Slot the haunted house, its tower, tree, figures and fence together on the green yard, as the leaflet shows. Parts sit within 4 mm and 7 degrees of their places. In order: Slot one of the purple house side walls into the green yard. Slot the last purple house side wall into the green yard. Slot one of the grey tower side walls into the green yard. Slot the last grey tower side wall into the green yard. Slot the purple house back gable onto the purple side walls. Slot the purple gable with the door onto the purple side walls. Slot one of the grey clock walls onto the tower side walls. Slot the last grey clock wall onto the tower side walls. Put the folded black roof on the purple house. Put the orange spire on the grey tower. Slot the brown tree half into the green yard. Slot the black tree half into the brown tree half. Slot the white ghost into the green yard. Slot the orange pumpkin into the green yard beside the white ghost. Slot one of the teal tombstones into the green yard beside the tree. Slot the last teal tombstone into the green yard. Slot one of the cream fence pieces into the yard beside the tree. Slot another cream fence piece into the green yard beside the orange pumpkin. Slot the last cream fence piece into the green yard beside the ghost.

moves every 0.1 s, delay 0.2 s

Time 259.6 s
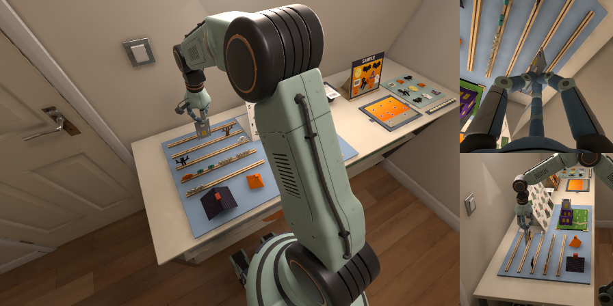C554 R476623383499600501457499590000t500492646i504504645m495504646e515526312

R553486503499500500500
R554488503
R553490503
R553492504
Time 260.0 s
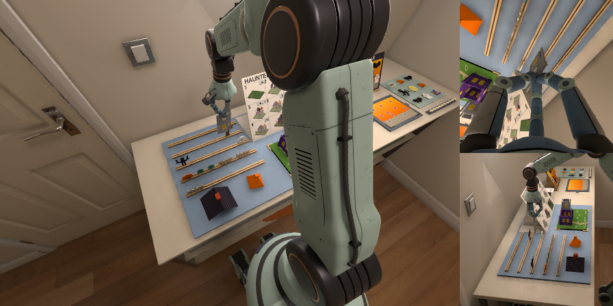C554 R499616384499600501457499590000t500492646i504504645m495504646e526520308

R553494504
R554494504
R554495503
R553495503
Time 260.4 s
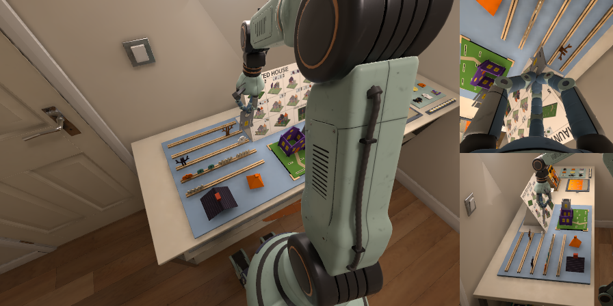C554 R523613386499600500457499590000t500492646i504504645m495504646e534517305

R554496504
R554496504
R554496504
R554496504
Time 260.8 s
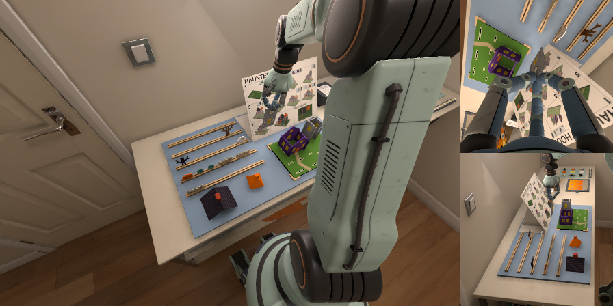C554 R547611387499600500457499590000t500492646i504504645m495504646e542516306

R554497504
R555497504
R554497504
R554498504
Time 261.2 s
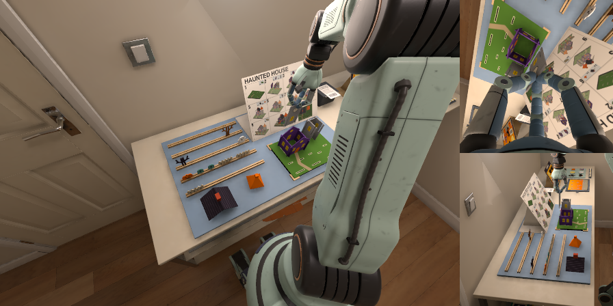C554 R571609388499600500457499590000t500492646i504504645m495504646e550518308

R553499504
R547501503
R539503503
R523507502
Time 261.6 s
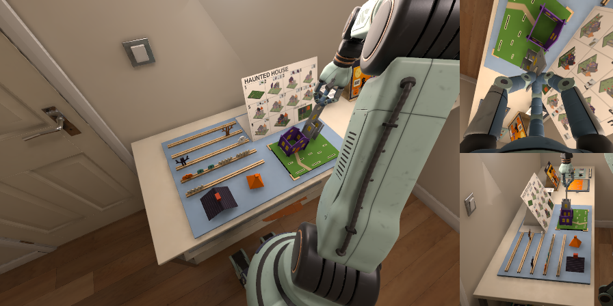C554 R594609389500600500457500590000t500492646i504504645m495504646e559522313

R507510501
R500507500
hold
hold
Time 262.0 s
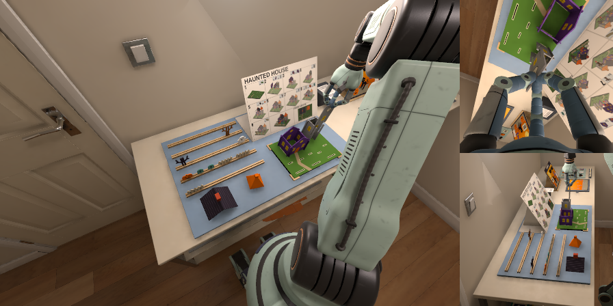C554 R600612390500600500457500590000t500492646i504504645m495504646e563524315

R502504503500499500500
R503509505499498500500
R503513504
R501517502
R500521500
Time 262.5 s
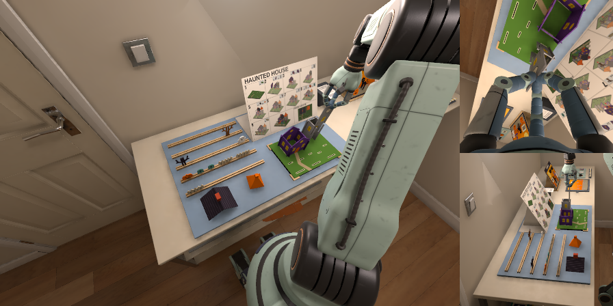C554 R601615391500600499455501589000t500492646i504504645m495504646e564526317

R500525499
R500525500
R500522501
R500517500
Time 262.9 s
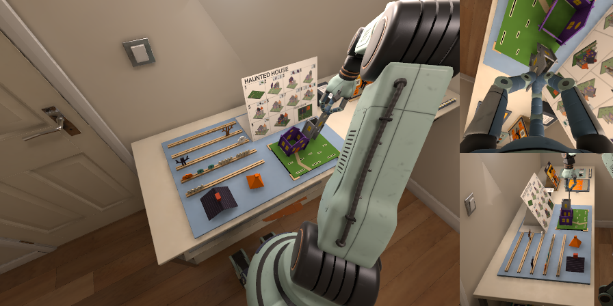C554 R601624391500600499455501589000t500492646i504504645m495504646e565529320

R500515499
R500516500
R500519500
R500520500
